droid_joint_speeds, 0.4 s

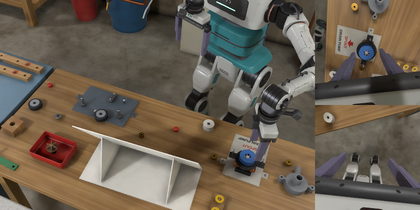R joints 113 12 -86 96 -67 97 -94, 374 6 1093, 0 0 -100, 0 -100 0, 128. L joints 85 52 -66 60 77 -106 -41, 545 468 995, 0 0 -100, 72 69 0, 72. Torso joints 364. Base. Camera 1295 718 2002, -48 -47 -74, -70 71 1

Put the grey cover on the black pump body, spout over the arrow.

[-0.01, 0.01, 0.00, 0.01, -0.01, -0.01, 0.00, 0.00, 0.03, 0.28, 0.02, -0.19, -0.04, 0.01, 0.73, 0.44, 0.004, 0.000, 0.000, 0.000]
